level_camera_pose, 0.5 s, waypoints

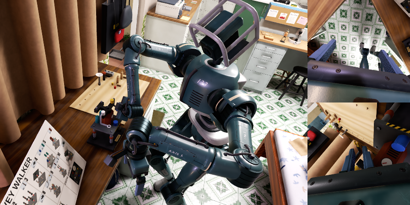R -74 749 877, -41 55 73, -22 72 -66, 19. L 25 639 414, 0 100 0, -37 0 93, 110. Base. Camera 930, 9 62 78, 99 -15 0
R482687469459555573478572434019 L506660354500600500463500593110 B500500500

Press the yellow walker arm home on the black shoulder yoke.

R484676466496574568451558434019
